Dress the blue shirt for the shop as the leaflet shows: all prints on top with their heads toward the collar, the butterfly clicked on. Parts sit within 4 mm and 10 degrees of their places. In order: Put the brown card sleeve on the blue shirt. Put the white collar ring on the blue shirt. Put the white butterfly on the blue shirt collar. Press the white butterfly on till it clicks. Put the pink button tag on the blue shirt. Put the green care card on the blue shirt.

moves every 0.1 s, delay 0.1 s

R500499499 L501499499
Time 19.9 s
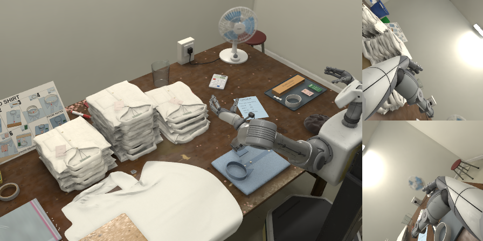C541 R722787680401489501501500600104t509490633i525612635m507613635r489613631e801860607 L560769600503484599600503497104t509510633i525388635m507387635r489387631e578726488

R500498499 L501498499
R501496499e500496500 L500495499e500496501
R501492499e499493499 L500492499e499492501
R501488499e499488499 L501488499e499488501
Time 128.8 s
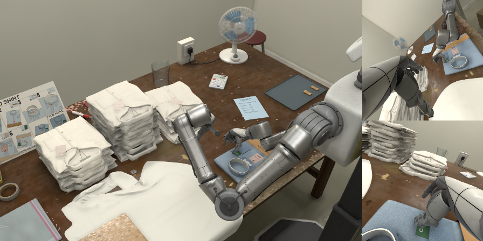C541 R568832578467594488446492584037t513514634i517587636m507547580r489544571e684789585 L528757523481597514451503413104t509510633i525388635m506387635r489387631e547760436

R500481498
R501481499
R501485500e495497505
R501491500
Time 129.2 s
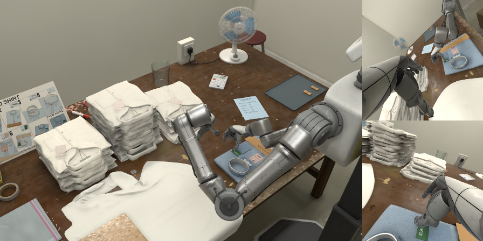C541 R567825577467594488446492584038t513514634i517587636m507547580r489544571e683789585 L528757523481597514451503413104t509510633i525388635m506387635r489387631e547760436

hold
hold
hold
R501487499t500496500i500505500
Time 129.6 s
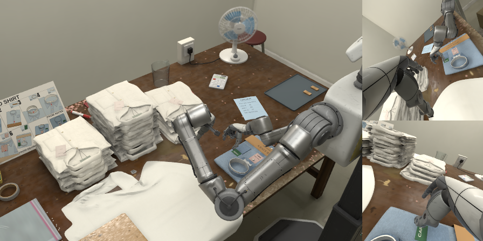C541 R567823577467594489446491584038t513514634i517587636m507547580r489544571e682788586 L528757523481597514451503413104t509510633i525388635m506387635r489387631e547760436

R501474500t499493500i500508500
R501463500t499490500i500510500e490493507
R501456500t498489500i500510500e487491508
R501454500t498489500i500511500e485490507
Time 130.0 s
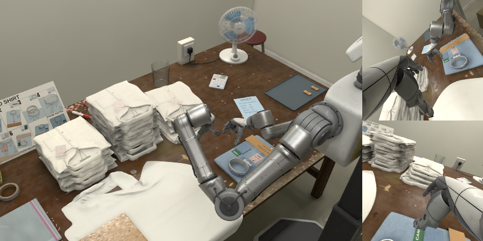C541 R567811577467594488446491584051t511505634i516597636m507547580r489544571e681787588 L528757523481597514451503413104t509510633i525388635m506387635r489387631e547760436

R501455499t498489500i500511500e484490506
R501459499t499491499i500509498e483490505
R501465500e484491504
R501470500e486492504
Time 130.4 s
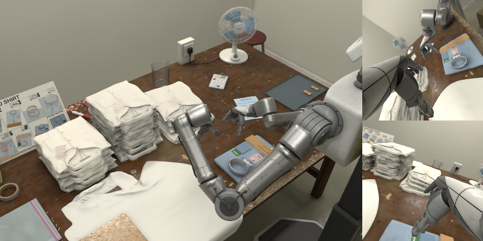C541 R567793577467594488446491584070t509492633i516609635m507547580r489544571e675783590 L528757523481597514451503413104t509510633i525388635m506387635r489387631e547760436

R501475500t500499500e488492503
R501481500t500499500
R501487500
R502492499
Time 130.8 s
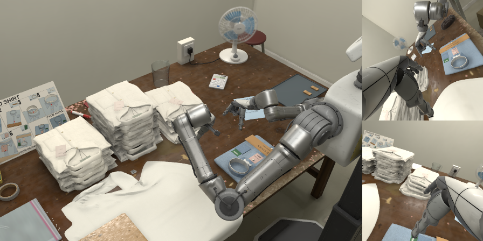C541 R567784577467594488446491584072t509490633i516607636m507547580r489544571e670780592 L528757523481597514451503413104t509510633i525388635m506387635r489387631e547760436

hold
hold
hold
hold
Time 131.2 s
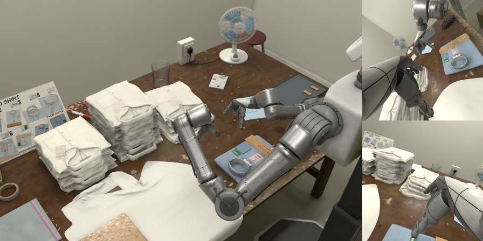C541 R567783577467594488446491584072t509490633i516607636m507547580r489544571e670780592 L528757523481597514451503413104t509510633i525388635m506387635r489387631e547760436

hold
R501499500
hold
hold
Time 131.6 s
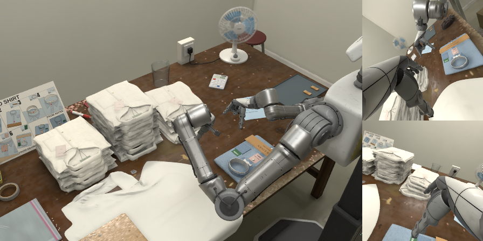C541 R567783577467594488446491584072t509490633i516607636m507547580r489544571e670780592 L528757523481597514451503413104t509510633i525388635m506387635r489387631e547760436

hold
